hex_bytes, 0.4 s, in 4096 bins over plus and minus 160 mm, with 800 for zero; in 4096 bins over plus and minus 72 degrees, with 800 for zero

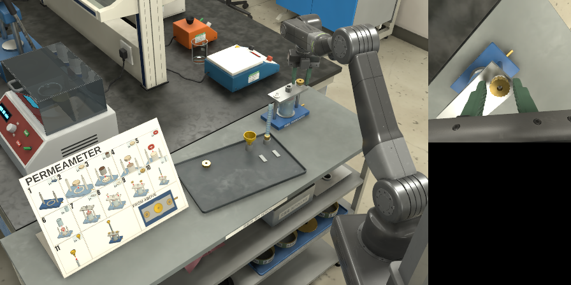R 336 996 1529, 0 100 0, 100 0 -2, 39. Base. Camera 1140, 1 65 76, 100 -1 0

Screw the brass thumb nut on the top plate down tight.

7FC8038007FE7FE7FCFBB800800800
